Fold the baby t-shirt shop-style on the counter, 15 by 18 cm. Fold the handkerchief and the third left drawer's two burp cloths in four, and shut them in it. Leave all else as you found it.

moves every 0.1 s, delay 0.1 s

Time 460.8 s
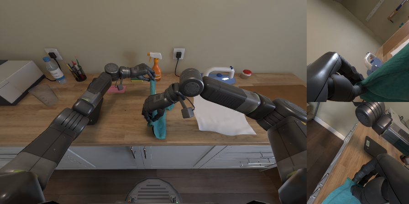C548 R494604318496600499400496504000t517542623i521557626m504557625r488551621l472552609e594574302 L494604388562573528425566496000t515462626i523448626m504447627r488453621l472451610e420591304 E500548

R478518498501500492500 L480518498500499503500
R479518498500500493500 L480518499500499503500
R479518499500500493500 L480518499500499503500
R479518499500500493500 L480518499500499504500
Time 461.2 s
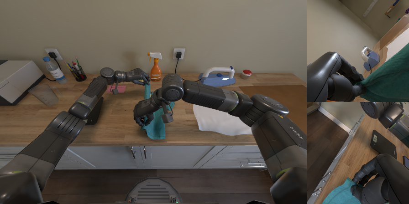C548 R486612318506600499400506504000t517542623i521557626m504556625r488551621l472552609e583576308 L485611388559575528422563495000t515462626i523448626m504447627r488453621l472451610e417593302 E500548

R479518499501500492500 L480518498500499504500
R478517499501500492500 L480517499500499503500
R478517499500500493500 L480517499500499503500
R478517498500500493500 L480517499500499503500
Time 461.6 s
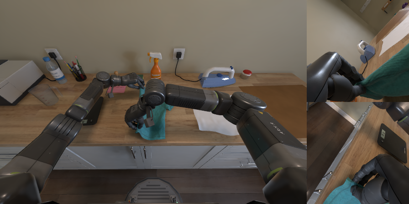C548 R477619318517599500402517504000t517542623i521557626m504556625r488551621l472552609e570576311 L477619388555578529420559494000t515462626i523448626m504447627r488453621l472451610e415594300 E500548

R479517498500500493500 L480517498500499504500
R479517499501500494500 L480516498499498505500
R478516499501500495500 L480515499499498506500
R478516498500500495500 L480515499499498507500
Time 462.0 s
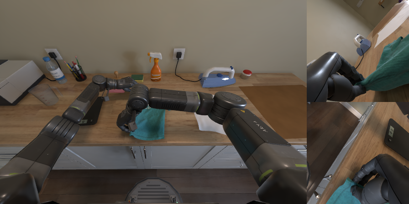C548 R469627318526597500404526504000t517542623i521557626m504556625r488551621l473552609e557578313 L468627388550582530416554492000t515462626i523448626m504447627r488453621l472451610e412595299 E500548

R478515499500500495500 L480514499499498508500
R480514499501500496500 L482513498499498508500
R482512499501500497500 L483512498499498507500e492495499
R486510499500500498500 L487509498499499505500
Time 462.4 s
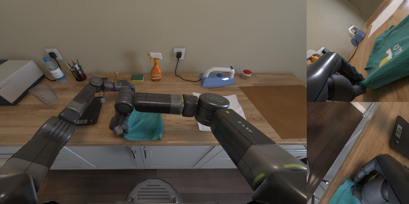C548 R461633318532595500405532504000t517542623i521557626m504556625r488551621l473552609e546579312 L460633387540587530411545489000t515462626i523448626m504447627r488453621l472451610e410594298 E500548

R490507499500500498500 L491505499499499504500
R495503499 L496502499
hold
hold
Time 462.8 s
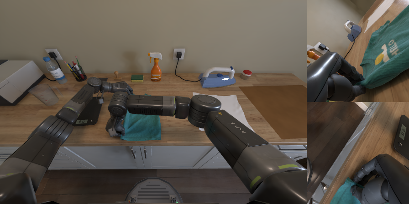C548 R458635318534594500406534504000t517542623i521557626m504556625r488551621l473552609e541579311 L457635388537588529410542487000t515462626i523448626m504447627r488453621l472451610e409593298 E500548

hold
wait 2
R502499499 L502499499
R503499499
hold
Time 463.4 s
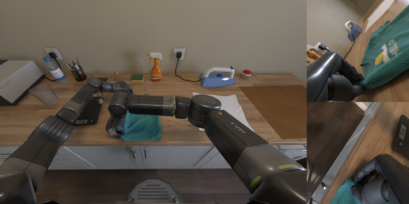C548 R458635318534594500406534504000t517542623i521557626m504556625r488551621l473552609e542579311 L458635388537588529410542487000t515462626i523448626m504447627r488453621l472451610e409593298 E500548

L502498499
hold
hold
Rt500514494i500490496m500495498r499501500l500502501 Lt502476490i497513494m500506496r500498501l500498500
Rt499501498i500498498m500502499r499508501l499508501 Lt501491495i498501498m500497498r499490501l499493500
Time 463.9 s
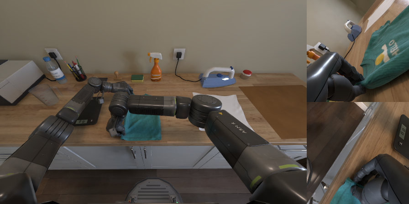C548 R458635318534594500406534504000t517542623i521557626m504556625r488551621l472553609e542579311 L458635388537588529410542487000t515462626i523448626m504447626r488453622l472451610e409593298 E500548

Rt498487501i500508499m500510500r500515500l499515501 Lt500507498i499487501m500487499r499483501l499483500
Rt498483502i500512500m500512500r501512500l499515500 Lt500513499i499484499m500485499r500481500l500481500
Rt499483502i500512500m500510500r501510500l501510499 Lt500517500i499483499m500487500r501487499l501489500
Rt500491501i500506500m500505500r500506500l501506499 Lt500510500i499492499m500494500r501493499l501493499
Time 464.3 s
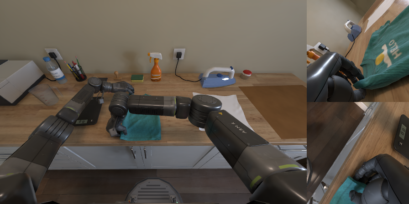C548 R458635318534594500406534504026t515527624i521568625m504568625r488566622l472569610e542579311 L458635388537588529410542487025t515473624i521433626m504432625r487433622l472432610e409593298 E500548

Rt500497500 Lt500503500r500497500
Ll501497500
Rr500501500
hold
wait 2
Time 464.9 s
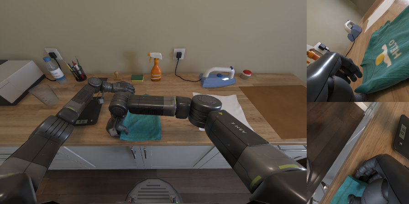C548 R458635318534594500406534504031t515524624i521570625m504569625r488570622l472572609e542579311 L458635388537588529410542487031t515476624i521430625m504430625r487430622l473428609e409593298 E500548

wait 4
R499498499 L499498498
R496498500 L495497498501500500500
R492496500 L491495498
R488493500e487493500 L487492497
R486490499 L486487496500500501500
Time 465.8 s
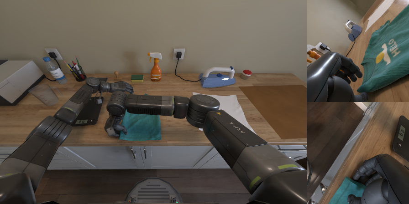C548 R455634318534594500406534503031t515524624i521570625m504569625r488570622l472572609e539578311 L454634387537588530410542488031t515476624i521430625m504430625r487430622l473428609e407593297 E500548

R486486500 L486483496499500502500
R489482500 L489480495497500504500
R494479500500500502500 L493479495496501505500
R498479501500500504500e503488504 L497479495495502506500
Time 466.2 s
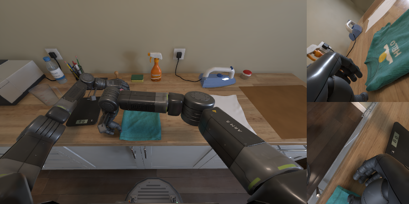C548 R450628319533594500406533503031t515524624i521570625m504569625r488570622l472572609e535575312 L449627386533590527408537487031t515476624i521430625m504430625r487430622l473428610e402589297 E500548

R501481502500500506500e508485506 L500481496495502506500
R502483502500500505500e508484506 L500485496496501506500
R502487501500500504500 L501489496497500504500
R501492500 L501493496498500502500
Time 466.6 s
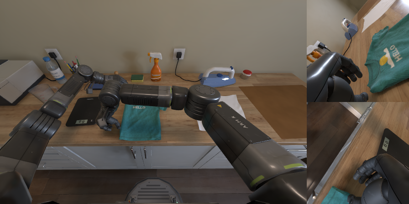C548 R450621319528596500404528503031t515524624i521570625m504569625r488570622l472572609e537570313 L448621384527594522406530487031t515476624i521430625m504430625r487430622l473428610e401585298 E500548

hold
R501498499500500501500 L501498499
hold
hold
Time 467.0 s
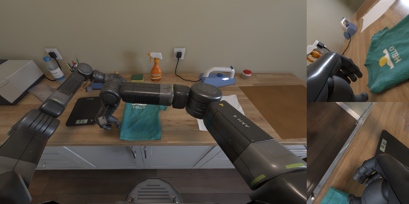C548 R450620320526597500403526504031t515524624i521570625m504569625r488570622l472572609e539569314 L448620384526594520405529486031t515476624i521430625m504430625r487430622l473428610e401584299 E500548

hold
hold
R507498500t500499500i500501500m500501500r500502500l500501500 L500497495499500501500t500501500i500499500m500499500r500498500l500498500
R515497502500501501500 L499497491498501502500
R525495505500501502500r500501500l500501500 L498496487496501502500
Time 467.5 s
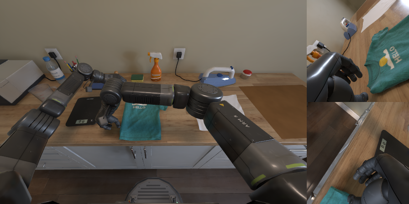C548 R451620320526597500403526503032t515524624i521570625m504570625r488571622l472572609e541569314 L448620383525595519405528486032t515476624i521430625m504430625r487429622l473427610e400584298 E500548

R531494507500501503500 L498495484495500502500
R537494510500501504500 L498494481494500503500
R540494512500501504500 L497495479494500504500e486494492
R541494515500501504500 L497495478494501504500
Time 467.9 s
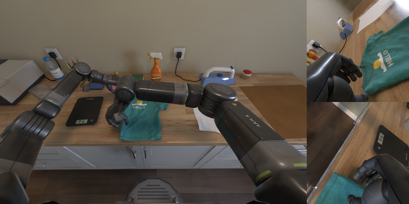C548 R463618324521598499402521505032t515523624i521571625m504570625r488571622l472573609e557570315 L447618377522597513404524485033t515477624i521429625m504429625r487428622l473427610e395583295 E500548

R540495516500502504500 L498496478494501503500
R540497517500502504500 L500497478494501503500
R540498519500502504500 L500498477495500503500
R538498521500501504500 L501498477497500502500
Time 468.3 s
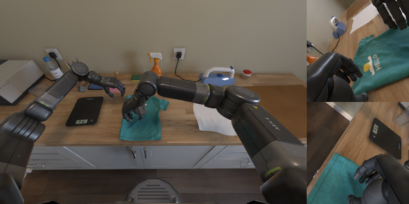C548 R479617331515599499401515508032t515523624i521571625m504570625r488571622l472573609e573572312 L446618368517598504403518484033t515477624i521429625m504429625r487428622l473427610e390582292 E500548

R537499523501501504500e530499491 L502498476499501502500
R536499524501502504500 L502498477499501502500
R534500526500502504500 L502499477499501502500
R533500528500502504500 L502499477
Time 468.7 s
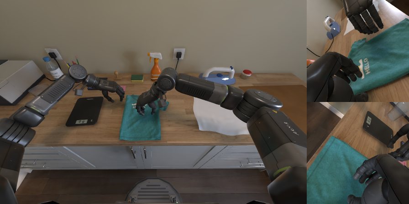C548 R493617340509600500401509510032t515523624i521571625m504570625r488571622l472573609e584572308 L446618359515599502402515484033t515477624i521429625m504429625r487428622l473427610e385582286 E500548

R532501529500502503500 L503499476500501502500
R531500530501502503500 L504499476500501502500
R529501531501502503500 L504500477500501502500
R526502530501502503500 L504500479499501501500
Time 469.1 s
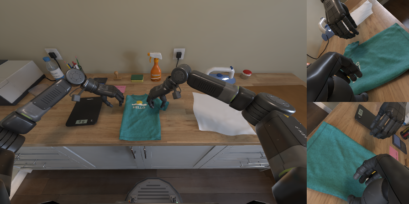C548 R505617353505600500401505512032t515523624i521571625m504570625r488571622l472573609e589574305 L446618350512599502402512485033t515477624i521429625m504429625r487428622l473427610e380582281 E500548

R522502527500501503500 L504499481499501501500
R517501521500501502500 L504499485
R512501515501501502500 L503500489500501501500
R507500508 L502499494
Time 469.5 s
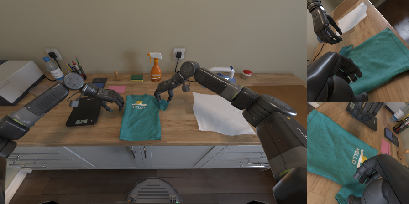C548 R513619363501600500401501514032t515523624i521571625m504570625r488571622l472573609e589575305 L447618343511599501402511486033t515477624i521429625m504429625r487428622l473427610e377582277 E500548

hold
hold
L501499499
hold
R499499500 L503499497
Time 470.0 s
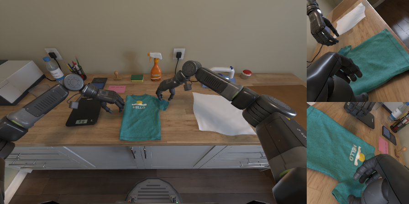C548 R514619365500600501401500515032t515523624i521571625m504570625r488571622l472573609e589575305 L448618342510599501401510487033t515477624i521429625m504429625r487428622l473427610e377582277 E500548

R496499502 L506499493500500501500
R492499505500499500500 L511499488500501502500
R489500509 L517500484e499498500
R487501512500499500500 L521501481500502502500
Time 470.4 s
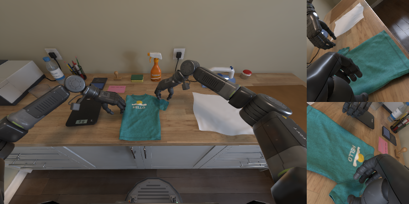C548 R512619366500600500401500514032t515523624i521571625m504570625r488571622l472573609e587575306 L450618339509600501401509488033t515477624i521429625m504429625r487428622l473427610e377582277 E500548

R485502513500499500500 L525501479500502503500
R483502513500499500500 L528501478500502504500
R483503513500499500500 L529502479500502504500
R483504513500499500500 L529503481500502503500
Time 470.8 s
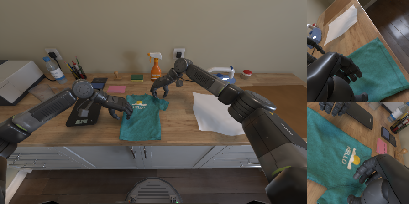C548 R505620373500600500401500512032t515523624i521571625m504570625r488571622l472573609e575574311 L462619330504600501401504490033t515477624i521429625m504429625r487428622l473427610e379582279 E500548

R483505513500499500500 L530504482499502503500
R483506513 L531505484499502503500
R484506513501499500500 L532505486500502502500
R484506513 L533506487
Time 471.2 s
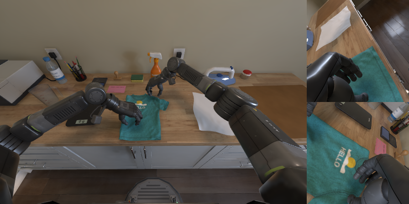C548 R498623378500600499401500511032t515523624i521571625m504570625r488571622l472573609e563573314 L473622324500600500400500493033t515477624i521429625m504429625r487428622l473427610e385586285 E500548

R483507512 L533506488500502500500
R484510510 L532508489
R486512509500500500500 L531511491500502500500
R489513507 L526514492
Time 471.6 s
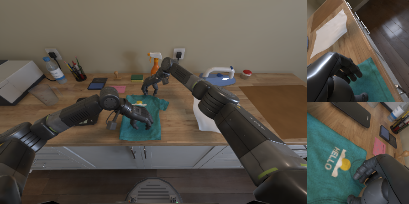C548 R491627383500600499401500511032t515523624i521571625m504570625r488571622l472573609e547571314 L486625320500600500400499495033t515477624i521429625m504429625r487428622l473427610e393590290 E500548

R493513504 L519516494
R498513500e459489493 L512517496
R501508497e472492494 L507516498
L504513498
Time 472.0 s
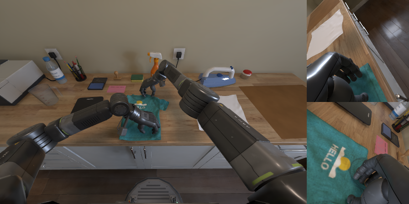C548 R489632384500600499401500510032t515523624i521571625m504570625r488571622l472573609e531567313 L492632319500600500400500496033t515477624i521429625m504429625r487428622l473427610e398594290 E500548

L502507499
hold
hold
hold
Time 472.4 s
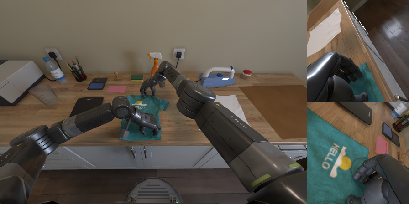C548 R489633384500600499401500511033t515523624i521571625m504570625r488571622l472573609e531567312 L492635319500600500400500496033t515477624i521429625m504429625r487428622l473427610e398596290 E500548

R501499498
hold
hold
hold
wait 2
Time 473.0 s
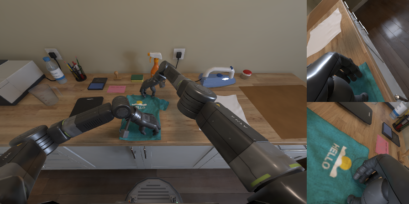C548 R489633384500600499401500511033t515523624i521571625m504570625r488571622l472573609e532568313 L492634319500600500400500496033t515477624i521429625m504429625r487428622l473427610e398595290 E500548

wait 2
R502498500501502500500e520509504
R502500498501504500500e545518504
R503501495501507500500
R503505491500509500500 L502500499500501500500
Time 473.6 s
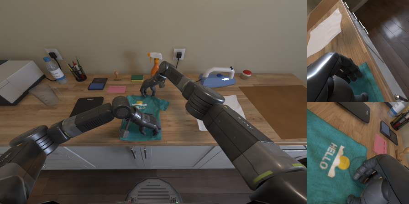C548 R490633385501600500401501514033t515523624i521571625m504570625r488571622l472573609e540571314 L492635319500600500400500496033t515477624i521429625m504429625r487428622l473427610e398595290 E500548

R501501494500509501500
R500501496500507501500
R499500498500504501500
L500499499
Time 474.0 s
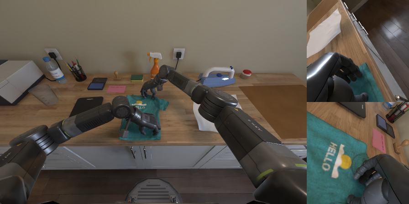C548 R490634383500600500403500526033t515523624i521571625m504570625r488571622l472573609e552576314 L492635319500600500400500497033t515477624i521429625m504429625r487428622l473427610e398595290 E500548

hold
hold
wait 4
R500500499 L500500499
R499504500 L500504499
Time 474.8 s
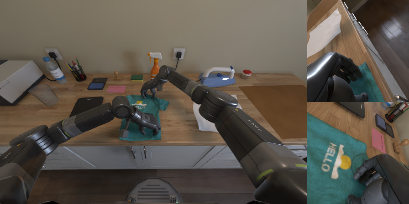C548 R490635383500600500403500526033t515523624i521571625m504570625r488571622l472573609e552576313 L492635319500600500400500497033t515477624i521429625m504429625r487428622l473427610e398595290 E500548

R499508500 L500508499
R499509500 L501510500
R499508499 L501509500
R500505499 L501506499
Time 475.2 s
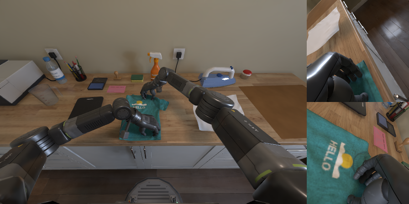C548 R489638383500600500403500526033t515523624i521570625m504570625r488571622l472573609e549577313 L492638319500600500400500497033t515477624i521429625m504430625r487428622l473427610e398597289 E500548

R501504499 L501503499
L500503499
R501503499i500501501m500501501
Lm500499501
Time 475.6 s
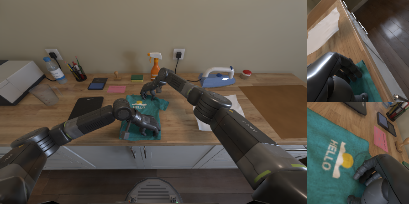C548 R489638384500600500403500526033t515523624i521570625m504570625r488571622l472573609e548577314 L492638319500600500400500497032t515477624i521430625m504430625r487428622l473427610e398597289 E500548

Li501499501
L500502499i501498501
R501502499 Lm500498501
Rm499502500 Lt501500501
hold
L500502499
Rm500502501
Rt500502500i500499500m500500501r500498500l500498500 Lt500497500i500501500m500501500r500502500l500501500
Rt500505500i500495500m500496500r500495500l500495500 Lt500493500i500506500m500505500r500506500l500504500
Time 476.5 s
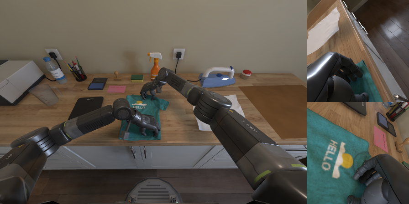C548 R489638384500600500403500526033t515523624i521570625m504571625r488571622l472573609e548577313 L492638319500600500400500497032t515477625i521430626m504430625r487429622l473427610e398597289 E500548

Rm500495500r500495500l500495500
Rt500504500i500495500m500495500r500495500l500495500 Lt500493500i500506500m500505500r500506500l500505500
Rt500504500i500494500m500495500r500495500l500495500 L500502499t500494500i500506500m500505500r500506500l500505500
Rt500504500m500495500r500495500l500495500 Lt500494499i500506500m500505500r500506500l500505500
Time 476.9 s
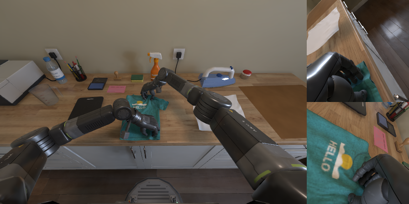C548 R488638384500600500403500526023t515527624i521564626m504565625r488564622l472566609e548577313 L492638319500600500400500497018t515469625i521437626m504436625r487437622l473433610e398597289 E500548

Rt500504500i500494500m500495500r500495500l501495500 Lt500493499i500506500m500505500r500506500l500506500
Rt500504500i500494500m500495500r500495500l501495500 Lt500494500i500507500m500505500r500506500l500506500
R502503498t500505500i500494500m500495500r500495500l500495500 Li500506500m500505500r500506500l500506500
Rt500505500i500494500m500495500r500495500l500495500 Lt500495500i500507500m500505500r500506499l500506500
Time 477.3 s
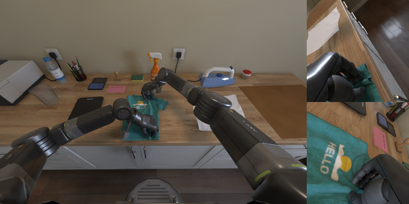C548 R488638384500600500403499526011t515531624i521557626m504558625r488558622l473560609e548577313 L492638319500600500400500497005t515463625i521444626m504442625r487444622l472440610e398597289 E500548

Rt500505500i500494500m500495500r500494500l500495500 Lt500493499i500507499m500505500r500506499l500506500
Rt500505500i500493499m500495500r500494500l500495500 Lt501492499i500508498m500505500r500506500l500506500
Rt500506500i500493499m500495500r500494500l500495500 Lt501492499m500506500r500505500l500506500
R502502499t500506500m500495500r500494500l500495500 Lt501496499i499504499m500506500l500506499
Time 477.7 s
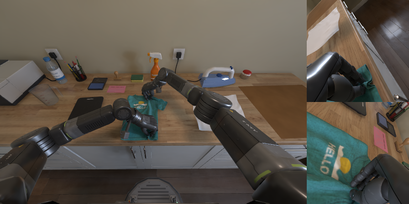C548 R489638384500600500403500526002t515535625i521551626m503553626r488551622l472553609e548577314 L492638319500600500400500497000t514462626i522448626m504447626r487451622l472447610e398597289 E500548

Rt500502500m501494500l500496500 Lt501494498i499505498m500502499
R501503499t501507498i499496499m501498499 L499502499t502484495i498509497m500504498
Rt501516495i499491497m501496498 Lt503476491i498513495m501505496
Rt502525491i498487494m500494496 Lt504471489i498515494m501507496
Rt503527490i498485494
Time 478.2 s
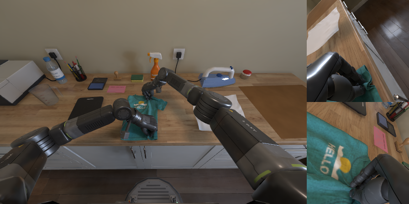C548 R489638384500600500403500526000t515536625i522550626m504551626r488547622l472549609e548577314 L492638319500600500400500497000t514462626i521449626m504448626r487453621l472451609e398597289 E500548

R501502499 L500502500
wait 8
R501503499
hold
R502502499
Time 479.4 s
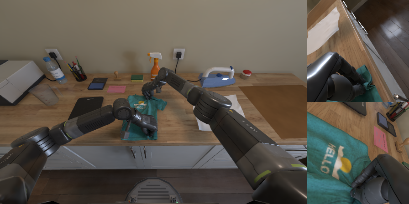C548 R489638384500600500403500526000t513537625i518551626m503551626r488547622l472549609e548577314 L492638320500600500400500497000t514462626i522448626m504448625r487453621l472451609e398597289 E500548

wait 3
R501498499501499500500 L500497499
R501492499502498500500 L500492498
R501484499504496500500 L499485498
R501477499506495500500 L499479497
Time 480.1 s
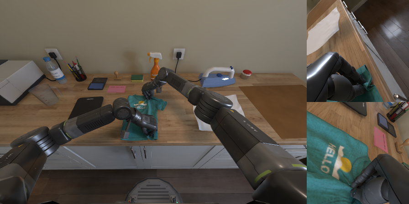C548 R489637384500600502403500524000t514537625i518551626m503551626r488547622l472549609e551576313 L492636319500600500400500497000t514462626i522448626m504449625r487453621l472451609e398596289 E500548

R500472498506495501500 L498474497500499501500
R498470498506496503500 L497472498500499503500
R497469499506498506500 L495471499500500506500
R496470500506500508500 L493472499500500508500
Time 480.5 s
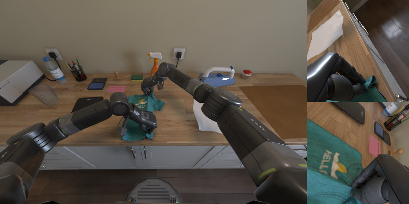C548 R488628384498600509402497518000t514537625i518551626m503551626r488547622l472549609e556574314 L491628318498600500400498496000t514462626i522448626m504449625r487453621l472451609e397593291 E500548

R495473499505501509500 L492473498500500509500
R493475499504501509500e513498498 L491475499500500509500
R492478499504501510500 L491477499500500510500
R492480499504500510500 L490480499500500511500
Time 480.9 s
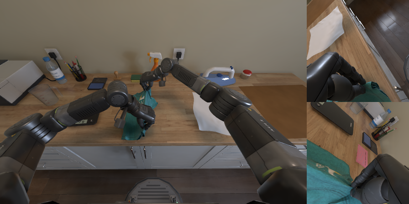C548 R485616384486597517403483518000t514537625i518551626m503550626r488547622l472549609e563574313 L486616318486599500401486496000t514462626i522449626m504449625r487453621l472451609e399584298 E500548

R492483499504499511500 L491483498500501511500
R492484499503499510500 L491485499500500510500
R492487499503500510500 L491487499500500510500
R492490499503500509500 L492489499500500509500
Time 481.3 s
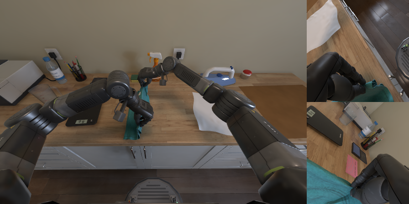C548 R481610384473594521406470516000t514537625i518551626m503550625r488547622l472549609e565576313 L482610318473596500404473496000t514462626i522449626m504449625r487453621l472451609e401579301 E500548

R493493499503500507500 L494492499500500507500
R495495498502499505500 L496495499500500505500
L497498499
R500499499500500501500 L499499499
